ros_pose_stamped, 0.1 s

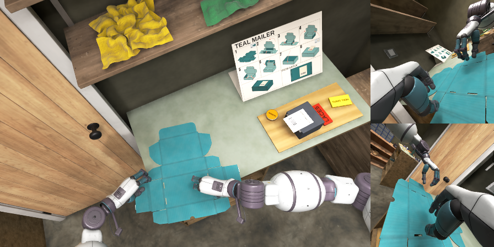R 591 159 60, 32 20 -93, 52 78 35, 34, tips 22 29 153, 30 83 155, 6 83 154. L 684 404 68, 28 -40 -87, -52 69 -49, 33, tips 21 -31 153, 30 -85 155, 6 -84 154. Base. Camera 335 148 1200, 44 0 -90, -29 -95 -15
right_pose: {position: {x: 0.5914, y: 0.1586, z: 0.0604}, orientation: {x: 0.295, y: 0.936, z: 0.146, w: 0.124}}
right_gripper: {position: 0.0337}
right_thumb: {thumb_x: 0.0217, thumb_y: 0.0294, thumb_z: 0.1534}
right_index: {index_x: 0.0299, index_y: 0.0834, index_z: 0.1546}
right_middle: {middle_x: 0.0060, middle_y: 0.0835, middle_z: 0.1542}
left_pose: {position: {x: 0.6841, y: 0.4039, z: 0.0682}, orientation: {x: -0.305, y: 0.918, z: -0.245, w: 0.072}}
left_gripper: {position: 0.0334}
left_thumb: {thumb_x: 0.0214, thumb_y: -0.0306, thumb_z: 0.1528}
left_index: {index_x: 0.0299, index_y: -0.0845, index_z: 0.1546}
left_middle: {middle_x: 0.0063, middle_y: -0.0844, middle_z: 0.1541}
base: {forward: 0.0000, left: 0.0000, turn_left: 0.000}

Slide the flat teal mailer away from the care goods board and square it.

right_pose: {position: {x: 0.5507, y: 0.1987, z: 0.0556}, orientation: {x: 0.294, y: 0.935, z: 0.133, w: 0.148}}
right_gripper: {position: 0.0237}
right_thumb: {thumb_x: 0.0216, thumb_y: 0.0353, thumb_z: 0.1524}
right_index: {index_x: 0.0300, index_y: 0.0798, index_z: 0.1536}
right_middle: {middle_x: 0.0061, middle_y: 0.0831, middle_z: 0.1543}
left_pose: {position: {x: 0.7372, y: 0.3956, z: 0.0686}, orientation: {x: -0.290, y: 0.917, z: -0.262, w: 0.077}}
left_gripper: {position: 0.0306}
left_thumb: {thumb_x: 0.0215, thumb_y: -0.0325, thumb_z: 0.1527}
left_index: {index_x: 0.0299, index_y: -0.0821, index_z: 0.1539}
left_middle: {middle_x: 0.0061, middle_y: -0.0839, middle_z: 0.1542}
base: {forward: -0.0001, left: 0.0000, turn_left: 0.000}
